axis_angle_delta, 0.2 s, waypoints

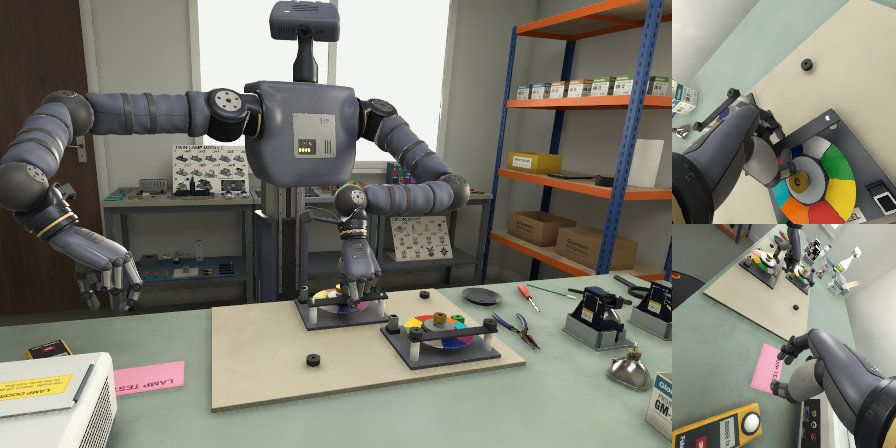R 400 -507 134, 0 0 -100, 34 94 0, 34, tips 15 23 124, 24 71 125, 6 71 125, -10 40 66, -22 39 60. L 422 -53 58, -18 4 -98, -96 20 19, 9, tips 18 -30 107, 19 -62 108, 6 -45 62, -10 -42 56, -22 -42 51. Base. Camera 1148 -489 444, -85 47 -24, 47 88 3

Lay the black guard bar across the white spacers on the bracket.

right position: 0.0 0.0 0.0; gripper: 3.4; thumb: -0.1 0.0 0.0; index: 0.0 0.0 0.0; middle: 0.0 0.0 0.0; ring: 0.0 0.0 0.0; little: 0.0 0.0 0.0
left position: -0.1 0.0 -0.2; rotation: -0.04 1.00 0.04 1.2; gripper: 0.0; thumb: 0.0 -0.7 -0.3; index: 0.1 0.8 -0.4; middle: 0.0 0.0 0.0; ring: 0.0 0.0 0.0; little: 0.0 0.0 0.0
